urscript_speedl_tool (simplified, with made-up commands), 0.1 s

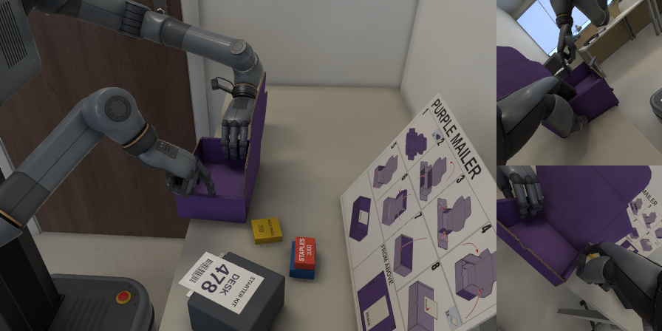R -148 535 638, -7 100 0, 100 7 -2, 0, tips 35 78 95, 30 110 121, 6 40 65, -13 37 59. L -53 583 853, -6 94 -33, 15 33 93, 15, tips 17 -33 122, 25 -63 124, 6 -64 123, -14 -64 121. Base. Camera 1394, -1 59 81, 100 2 0

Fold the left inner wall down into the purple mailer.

right: speedl(in_tool([0.000, 0.000, 0.000, 0.00, 0.00, 0.00]), a=5)
right: rq_move(255)
right: set_thumb([0.000, 0.000, 0.000])
right: set_index([0.000, 0.000, 0.000])
right: set_middle([0.000, 0.000, 0.000])
right: set_ring([0.000, 0.000, 0.000])
left: speedl(in_tool([0.000, 0.000, 0.000, 0.00, 0.00, 0.00]), a=5)
left: rq_move(253)
left: set_thumb([0.000, 0.000, 0.000])
left: set_index([0.000, 0.000, 0.000])
left: set_middle([0.000, 0.000, 0.000])
left: set_ring([0.000, 0.000, 0.000])
set_base([0.000, 0.000, 0.00])
